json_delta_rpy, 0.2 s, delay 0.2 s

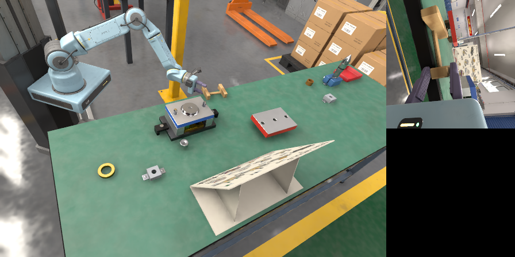R 755 187 32, 97 -26 0, 0 0 100, 39. Camera 855 -786 765, -8 66 -74, 96 26 13

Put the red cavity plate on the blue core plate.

{"arm": {"position": {"x": 0.0, "y": -0.2, "z": -0.4}, "rotation": {"roll": 0.2, "pitch": -0.3, "yaw": 0.0}, "grip": 0.26}}
